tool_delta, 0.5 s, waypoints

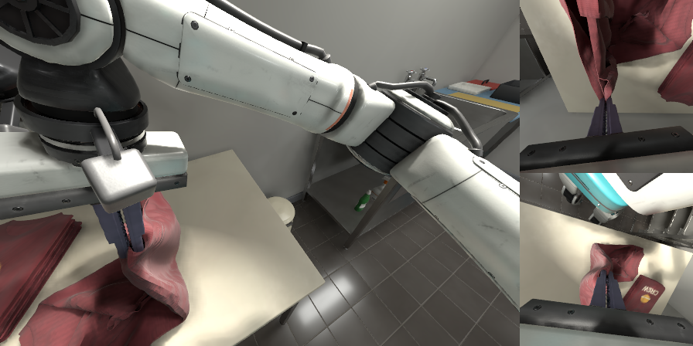R -182 238 114, -29 95 -7, -80 -29 -53, 4. L -302 240 292, -8 93 37, -85 13 -51, 4. Base. Head 0 42. Camera 559, 0 67 74, 100 0 0

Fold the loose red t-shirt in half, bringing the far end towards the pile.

R501513495498501501496 L497509490499500500502 B500500500
